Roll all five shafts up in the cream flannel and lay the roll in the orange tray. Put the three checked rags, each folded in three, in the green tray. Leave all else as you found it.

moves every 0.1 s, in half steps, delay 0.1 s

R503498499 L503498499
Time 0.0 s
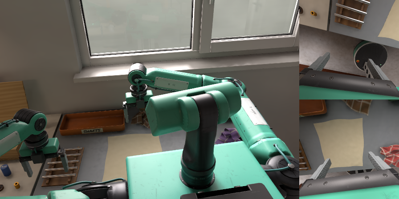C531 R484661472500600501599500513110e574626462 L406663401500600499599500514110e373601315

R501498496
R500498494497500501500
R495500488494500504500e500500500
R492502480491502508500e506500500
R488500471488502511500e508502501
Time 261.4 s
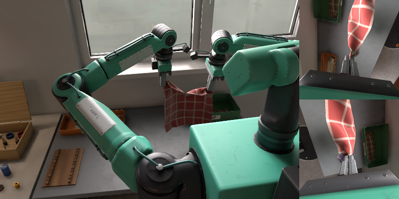C531 R558632482490598516492483598002e653592458 L508623477498599517509517402002e434595421

hold
hold
hold
hold
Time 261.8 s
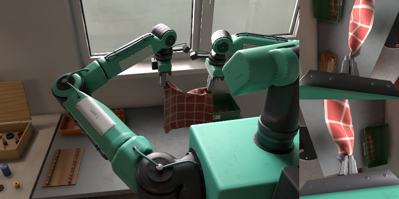C531 R558632482490598516492483598002e653592458 L508623477498599517509517402002e434595421

hold
hold
hold
hold
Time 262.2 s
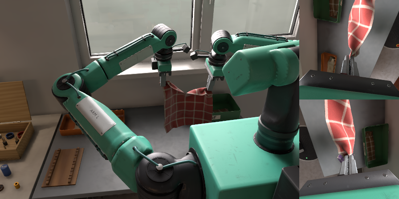C531 R558632482490598516492483598002e653592458 L508623477498599517509517402002e434595421

hold
hold
hold
B500496500
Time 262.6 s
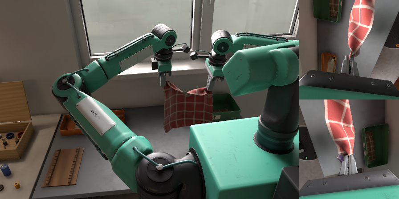C531 R558632482490598516492483598002e653592458 L508623477498599517509517402002e434595421

B500483500
B500468500
B500456501
B500451500
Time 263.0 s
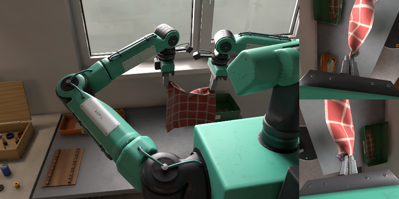C531 R563631482491598516492483598002e661592459 L514624478498599517509517402002e442595422

B500455500
B500465500
B500481500
hold
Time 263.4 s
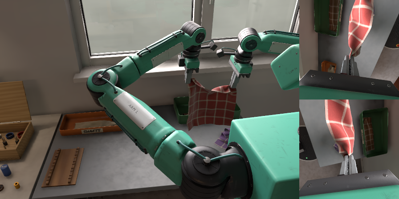C531 R585632486490598516492483598002e679593462 L535623481497599517509517402002e460595424

hold
hold
hold
R509498499500500500500
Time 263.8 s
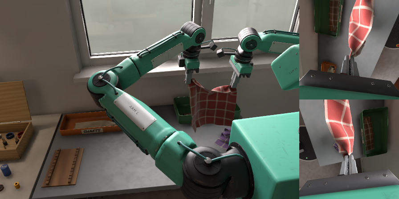C531 R584632485491598516492483598002e680592462 L534623481498599517509517402002e461595425

hold
R499498497
hold
hold
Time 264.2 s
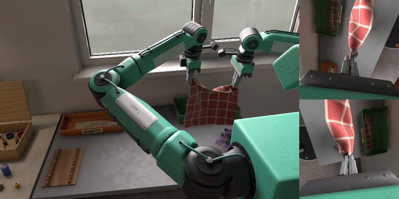C531 R585631485491598516492483598002e681592462 L536623481498599517509517402002e462595425

hold
hold
R505498512502500501500 L503498511502500501500
R508498528 L504500527
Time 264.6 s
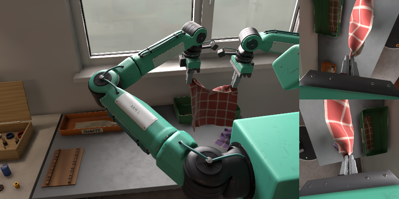C531 R585632486491598516492483598002e680592462 L535623481498599517509517402002e462595425

R511500543504500501500 L507502544504500501500
R514502555506500502500 L510502556506500500500
R516502562508500501500 L510500560508500501500
R516500562508500501500 L508500559508500502500
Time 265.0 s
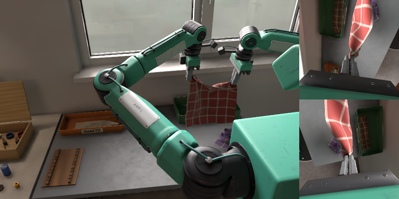C531 R587632495490598519492480598002e681594462 L537624490498598519509519402002e466596428

R514498561506500502500e497502501 L508500559508500502500
R515500559506500502500 L508500559508500501500
R514500561508500501500 L508500559508500501500e531496520
R516500562508502501500 L508500559508500501500
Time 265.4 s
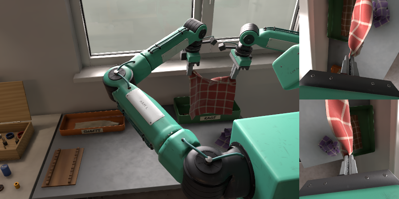C531 R591632509489597523492476597002e681595462 L538624504496597524509524403002e472596433

R516498562508502502500 L508498559508500501500
R514500561508500502500 L510500560508500501500
R514500561506500500500 L510500560508500501500
R514500561506500500500 L508500559508500501500
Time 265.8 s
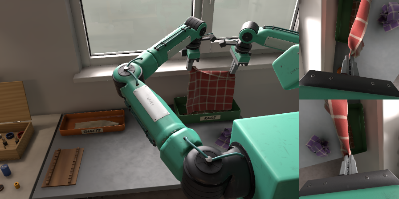C531 R594633523489595528493471595002e680597463 L541625518496596529508529405002e480596438

R514500561508500502500 L507500559506500502500
R514500561508500502500e481504507 L508502559506500502500
R515498559508500501500e477502507 L508500559508500501500
R513496557508500501500e477506507 L507500557508500501500
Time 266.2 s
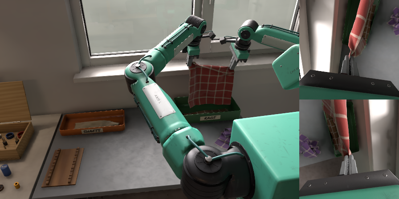C531 R598633537488594532493467594002e677598464 L542625532495595532508533406002e489596443

R511498545e477508507 L507500544506500500500
R508498534504502501500e482502503 L505498531506500502500
R503498516e489502501 L501496515
Re494502500 L501496503
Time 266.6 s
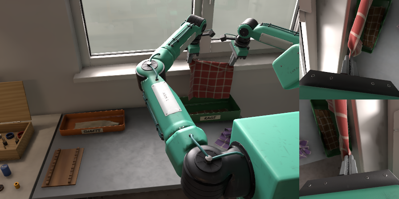C531 R600634548488593535493464593002e674598465 L544626542495593536508537407002e498596446

R499496497503500499500
hold
hold
hold
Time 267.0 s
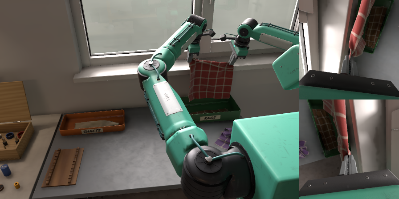C531 R600633548488592536493463593002e674598465 L544626543495593537508537408002e499596446

L499498496
R499498496 L497498495
hold
hold
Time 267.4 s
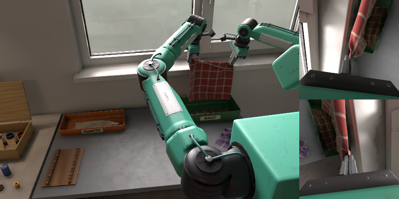C531 R600633548488592536493463593002e674598465 L544626543495593537508537408002e498596446

hold
hold
hold
hold
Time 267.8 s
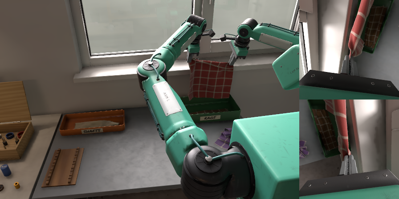C531 R600633548488592536493463593002e674598465 L544626543495593537508537408002e498596446

hold
hold
hold
hold
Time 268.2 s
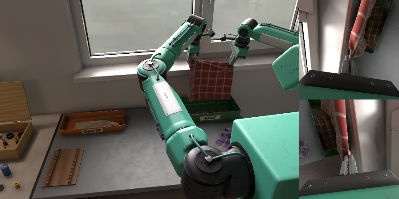C531 R600633548488592536493463593002e674598465 L544626543495593537508537408002e498596446

hold
hold
hold
hold
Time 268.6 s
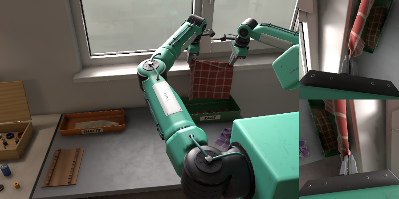C531 R600633548488592536493463593002e674598465 L544626543495593537508537408002e498596446

hold
hold
hold
hold
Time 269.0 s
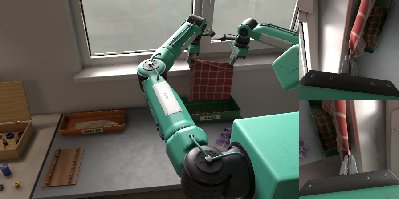C531 R600633548488592536493463593002e674598465 L544626543495593537508537408002e498596446

hold
R500504500 L498506499501498503500
R499512502 L497516501500498506500
R499520504 L499528504499498510500
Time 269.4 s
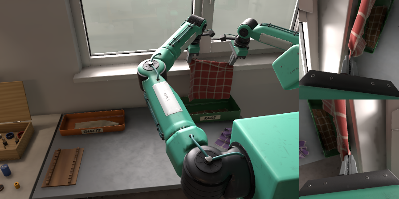C531 R600634548488592536493463593002e674598465 L544626543494593537508538408002e498596446

R500526506 L498536506498498512500
R500528506 L498538506498498512500e526510510
R498528506 L496538505498498512500
R498526506 L494536505500498515500
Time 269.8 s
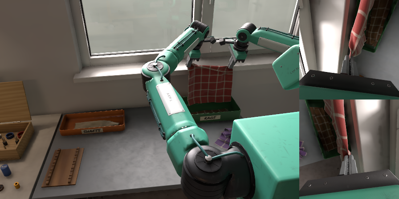C531 R600640550489593536493463593002e673601466 L544634545486592536506537407002e502598447

R498526506 L496536505500498515500
R499520504 L499528504499498510500
R499512502 L497520501500498506500
R500504500 L498510499501498504500
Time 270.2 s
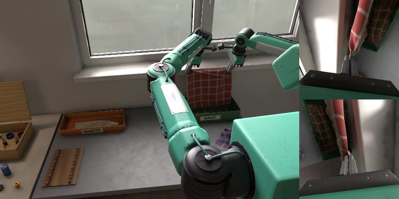C531 R600645552488593536493463593002e672604467 L543642547477591534504536407002e506601449

R499500497 L499502497
L499498496500500500500
hold
hold
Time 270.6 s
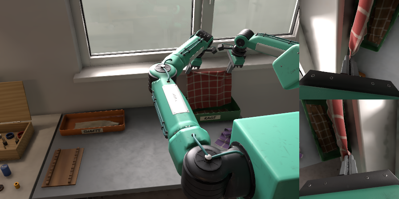C531 R600646552488592536493463593002e672605467 L543644547474590534504537407002e507602449

hold
hold
R499496496
hold
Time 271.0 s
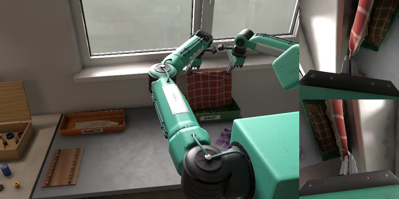C531 R600646552488592536493463593002e672605467 L543644547475590534504536407002e507602449

hold
hold
hold
hold
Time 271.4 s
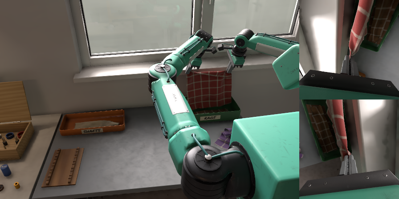C531 R600646552488592536493463593002e672605467 L543644547475590534504536407002e507602449

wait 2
R500502494 L500498500501500498500
R499506489 L499498504501500496500
R500514487 L499498504501502496500
R498520487 L499500504501502496500
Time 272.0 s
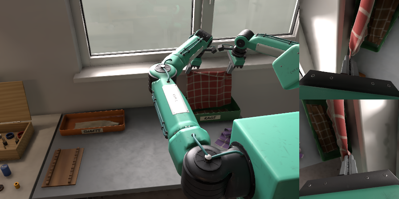C531 R600647551488592536494463593002e673605466 L543644548476591534505537407002e507602449

R499524489 L500510500501500496500
R501526492 L501522496
R502520488 L499520489500500500500
R502512482 L500512481
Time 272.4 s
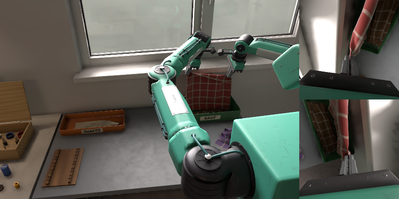C531 R600653549488592536493463593002e675608466 L543646548478591535505537407002e506604449

R503504471497500501500 L501504469498500499500
R503502463 L502502461
R502504461498500499500 L503504457498500499500e473498492
R501506463e514498496 L503508457496500499500
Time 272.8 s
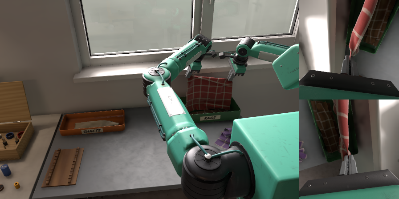C531 R601655544488593535494464593002e679609465 L543648543478591534505536407002e501605448

R503512465496500499500 L503512459496500499500
R504518468 L502518461496500499500
R502526467496498499500 L503526463496500499500
R504528468496498499500 L503528465496498499500
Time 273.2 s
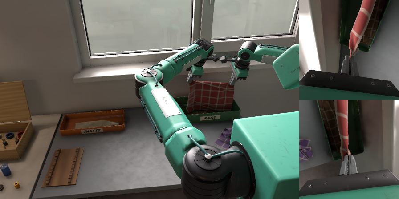C531 R601658537489593534493465594002e683609464 L544651534479592532505534406002e494605446

R503530470496500501500 L503530465496498501500
R502530473496500501500 L502530467496500501500
R502530475496500499500 L503532470496500499500
R501530477496500499500 L502532473496500499500
